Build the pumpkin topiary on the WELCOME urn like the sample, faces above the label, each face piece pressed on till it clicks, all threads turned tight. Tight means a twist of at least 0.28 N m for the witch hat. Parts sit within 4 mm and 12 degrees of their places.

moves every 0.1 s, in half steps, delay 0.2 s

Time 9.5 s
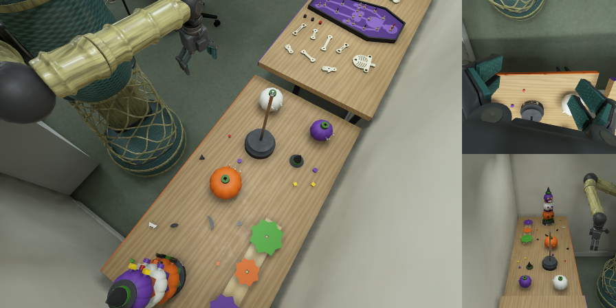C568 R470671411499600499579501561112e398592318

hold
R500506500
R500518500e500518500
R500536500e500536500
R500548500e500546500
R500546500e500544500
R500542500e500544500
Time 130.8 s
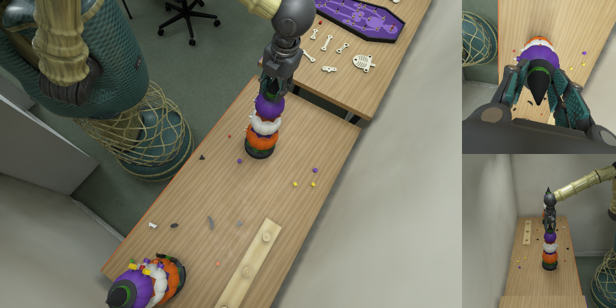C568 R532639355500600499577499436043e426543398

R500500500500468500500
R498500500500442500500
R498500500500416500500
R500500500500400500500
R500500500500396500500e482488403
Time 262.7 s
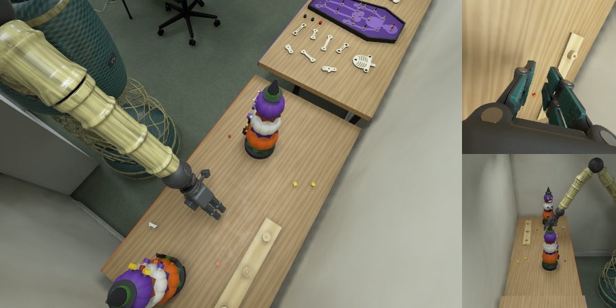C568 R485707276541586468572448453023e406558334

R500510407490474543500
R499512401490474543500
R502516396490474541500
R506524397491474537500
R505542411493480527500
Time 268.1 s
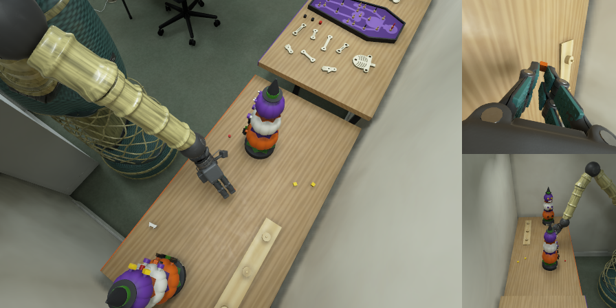C568 R495713298546576453534436431011e410564329

R501474591518522459500
R500474593520520460500e506530466
R502472595522518460500e514530477
R501470597522518458500e522530487
R499470597524516460500e530530497
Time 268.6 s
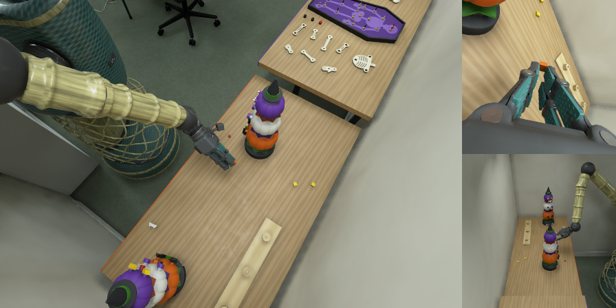C568 R496705325564561452489446416011e404570313

R503468599524514460500e537528507
R506466602523512462500e545526519
R510464603523510464500e547524528
R524464596524508467500e547520534
R538466583521506472500
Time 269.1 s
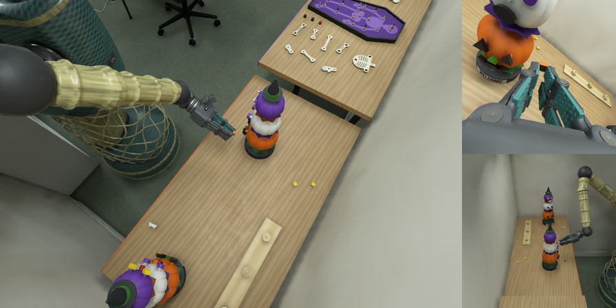C568 R496696349575546453462472412011e412577313

R549478545513504480500
R553490509507500489500
R544496488503498495500
R526500486
R512502495
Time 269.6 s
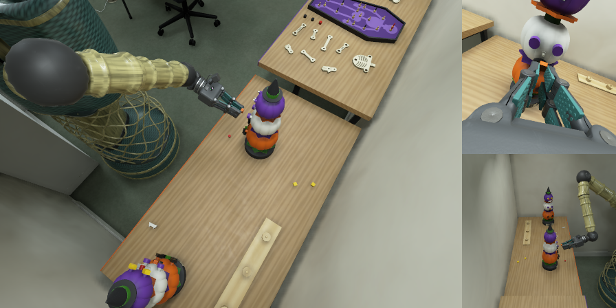C568 R507687368583534455453498412011e421581319

hold
R500502500
hold
hold
hold
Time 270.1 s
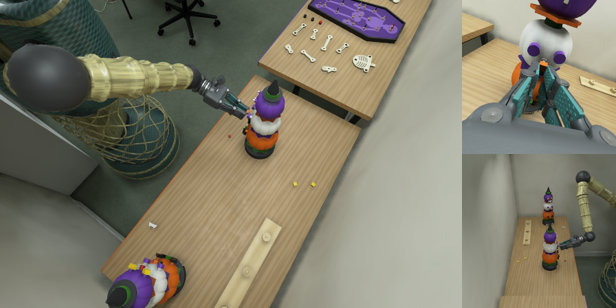C568 R510687367583534456453499412011e421582318

R500500500
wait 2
R502500500
R504500499
R505500497501500502500
R507500496
R507498496
R507500498
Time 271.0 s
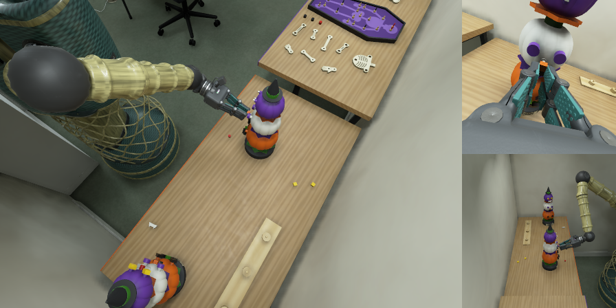C568 R511687366583534456453499412011e421583318

R509500496
R509500496
R507500496
hold
R502500500
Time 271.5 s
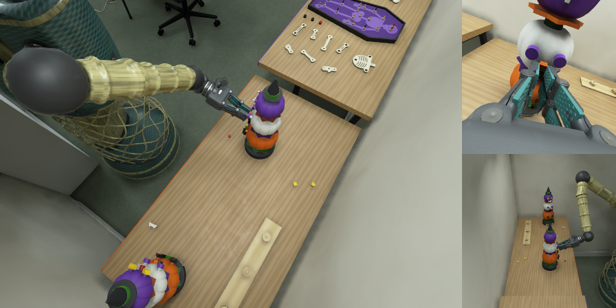C568 R513687365583535456453499412011e421583317

R500500500500500500500
hold
hold
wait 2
R502500500500500500510
R502500500500500500505
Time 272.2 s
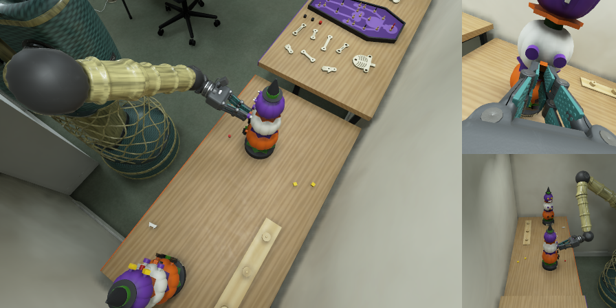C568 R513687365583534456453499411011e421583317

hold
R500500500
R498500501
R488500505
R479500511
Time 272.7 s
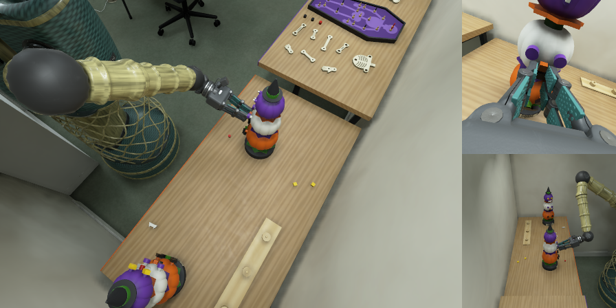C568 R513687365583534456453499411016e421583317

R456502520494496507500
R436508526486492515500
R441516513477486525500
R463524491471480536500
R481528475468476540500e471458518
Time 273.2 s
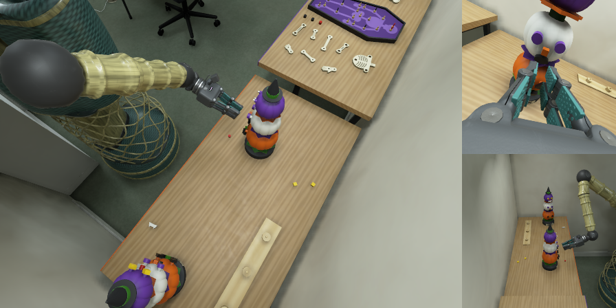C568 R502689369582538457458490410016e420580319

R489528469468474540500
R491526467468470540500
R494528466470468540500
R493530459472466539500
R492530457473466537512
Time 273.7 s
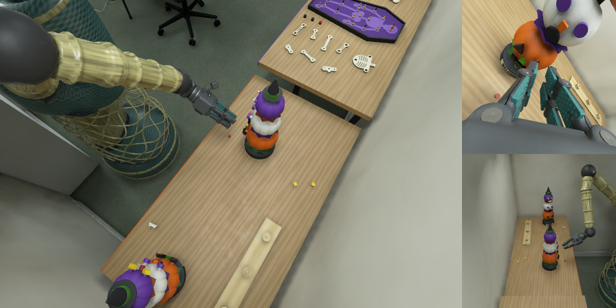C568 R498696362575554463491453412016e413570323

R488530454473464537500
R487530452475462535500e482466531
R480534448477460536500
R474536444478458534500
R469536441478456534500
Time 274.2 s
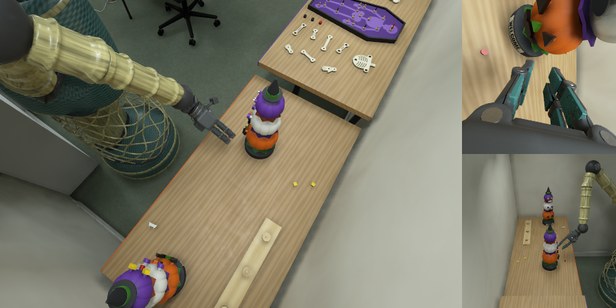C568 R495705349565570472537438431028e407562328

R462534435478456532500
R456532436478456530500
R450534434478456530500
R448532432480454530500
R445526431482454531500
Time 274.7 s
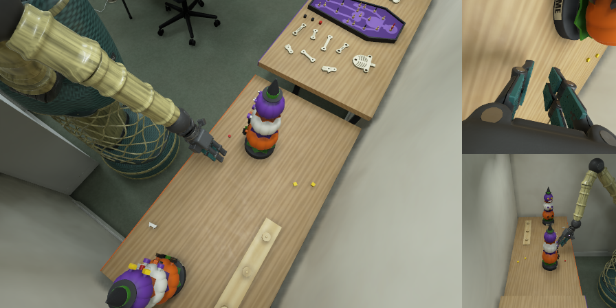C568 R485714333552583480577444468028e405557334

R440520432483454529500
R440518434483452527500
R438514434486452525500
R436508431488452526500
R434502433490450526500
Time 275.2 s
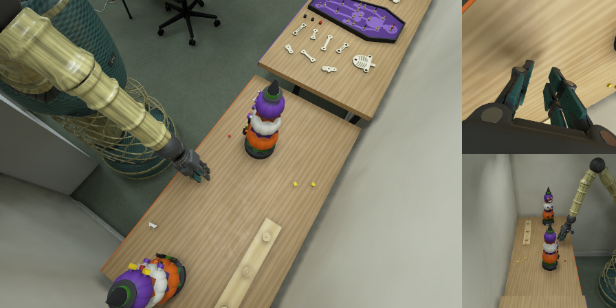C568 R469721314536592486593466515028e404556335

R431498434492450525500
R430494432492452525500
R429488429494452523500
R427484429497452522500
R423484428499454520500
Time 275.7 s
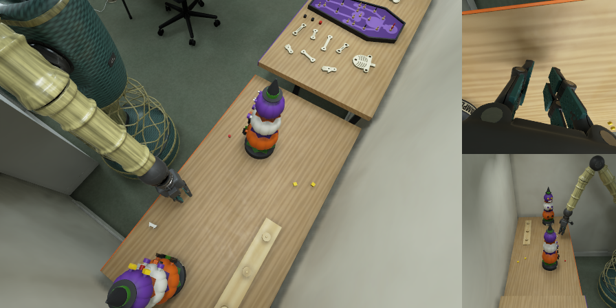C568 R450721295519598492580490559028e397555328

R420484423502456519500
R418488423502458517500
R426502431503466513500
R441518445502476509500
R465528467501484506500
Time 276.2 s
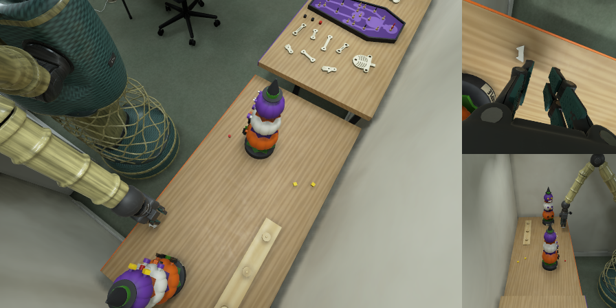C568 R428717275504600498550500586028e380555314

R485528486501492504500
R497516497e504514484
hold
hold
hold
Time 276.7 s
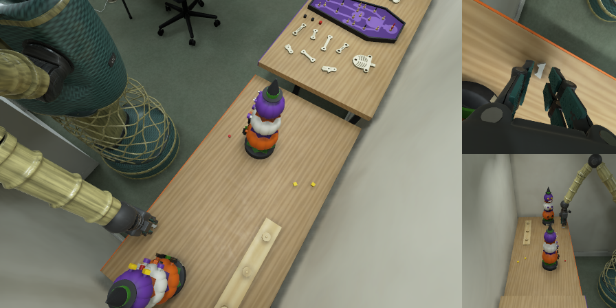C568 R421723269500600500541500591028e375560305

R501500502
hold
R500504502
R500514502
R500526502500498500500
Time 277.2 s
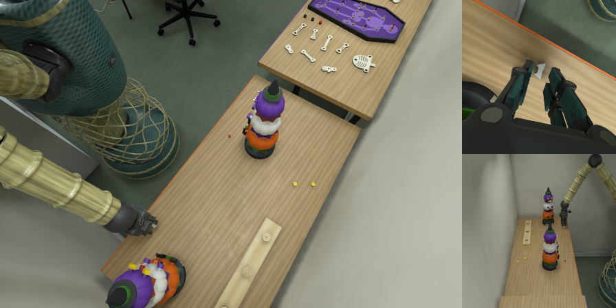C568 R421723269500600500541500591028e375560305

R500540500
R502542500
R500530500
R500512500
R500502502
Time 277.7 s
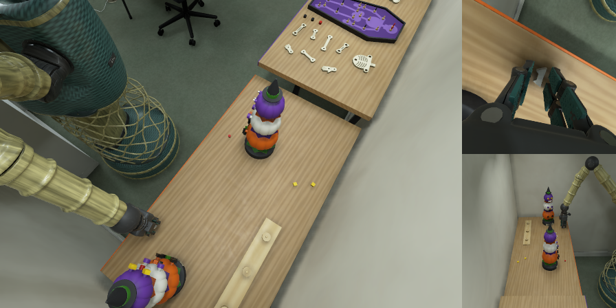C568 R421732269500600500540500592028e380565301

hold
R500498502500500500480
R500498500
hold
hold
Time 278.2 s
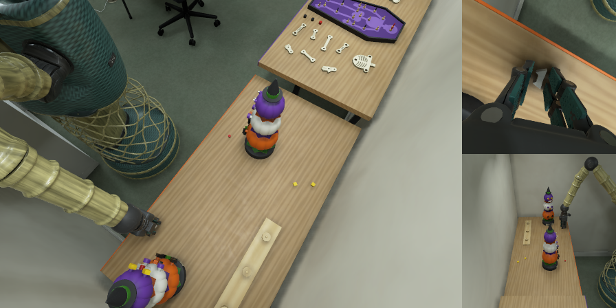C568 R421733269500600500540500592024e381566300

hold
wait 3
R500486502
R501470502498502500500
R516448510499506496500
R536430521498510489500
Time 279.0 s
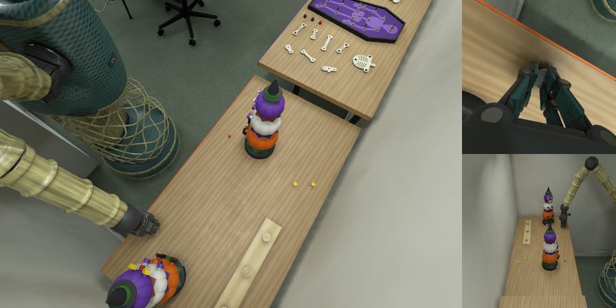C568 R421731269500600500541500591015e380565301

R561434535496516483500
R585446547495522476500
R598460552499528471500
R598468554500530467500
R594472553500530465500
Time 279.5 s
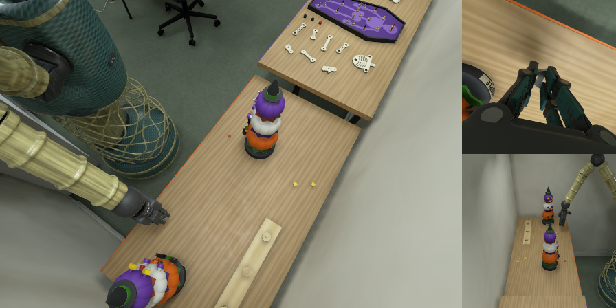C568 R437716277515599495553496585015e377555311

R596474554502530466500
R594474553503530464500
R592474553503530462500
R590470553505530462500
R590466554507530463500
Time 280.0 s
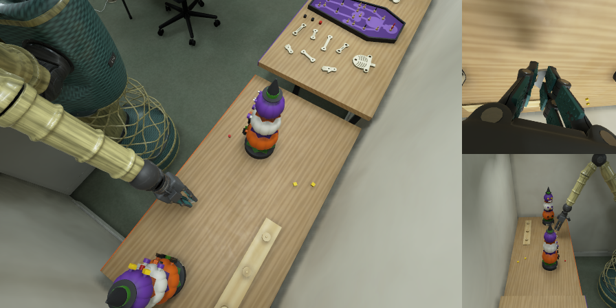C568 R460709290539591489570479568015e381552319

R587460556507528461500
R581456555507528461500
R577452558508526459500
R571450562508526459500e517510498
R563448564510524459500e517512498
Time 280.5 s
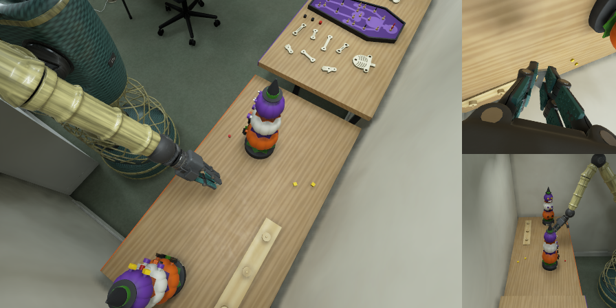C568 R486698306566572477573447544015e386553322

R553446568512522458500e520514494
R542446574512522458500e523516491
R533448578510520457500e528518494
R524452582510518457500e534520502
R516452588512516458500
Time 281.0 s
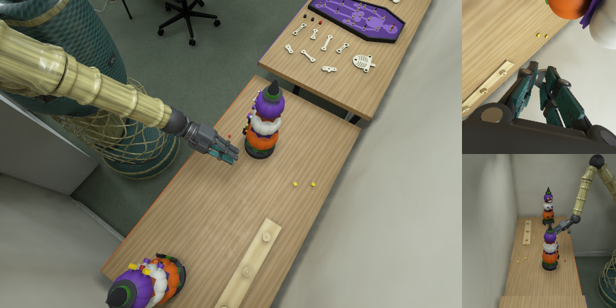C568 R501684324582546466555420523015e392555322

R506454594512514460500
R501456597512514460500
R498460602511512462500
R500460603509510463500
R511462593508508467500
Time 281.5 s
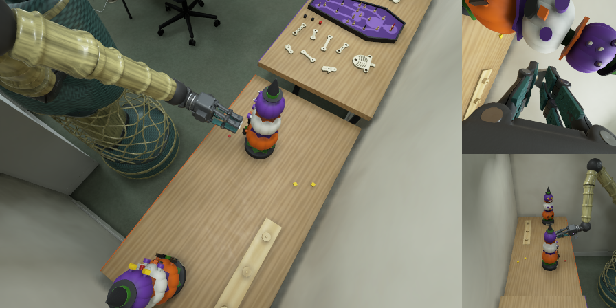C568 R504673346588521458527404509015e403559328

R523470575507506473500
R538482538504502482500
R547492503502500490500
R538496487
R526498488
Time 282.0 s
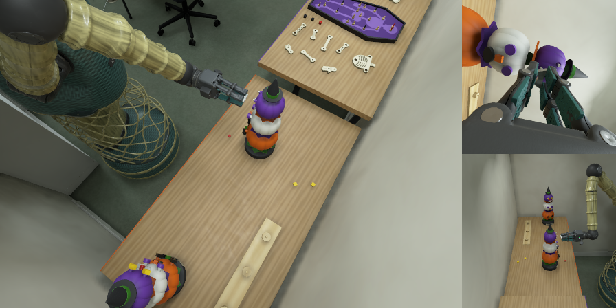C568 R509664367588500453501400501015e416564340

hold
R502500499
hold
hold
hold
R502500499
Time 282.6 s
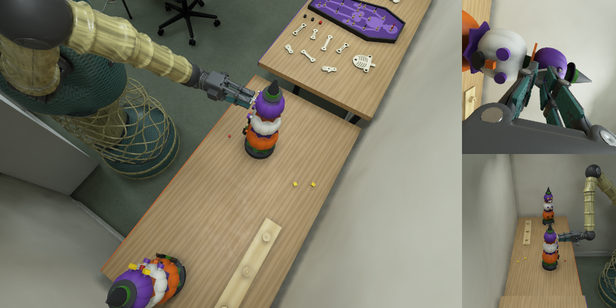C568 R514664365588499453500400501015e418566339

R505500497
R507500496
R509498496
R509498496
R509500496
R509500496500500498500
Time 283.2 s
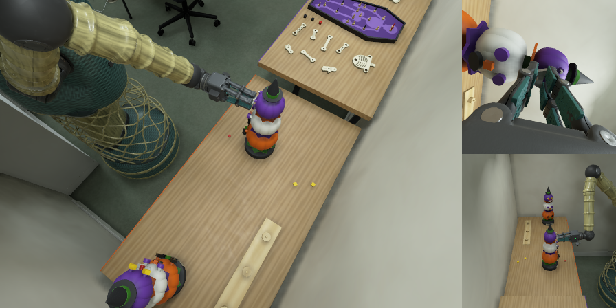C568 R515664364588499453500400501015e418566339

R509500496
hold
hold
hold
R502500500
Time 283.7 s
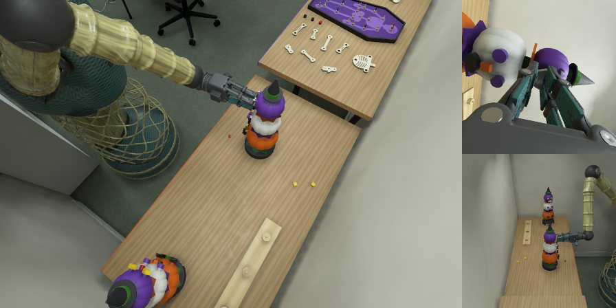C568 R517664363588499453499400500015e418566338

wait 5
R502500500
R500500500500500500510
R500500500500500500505
hold
hold
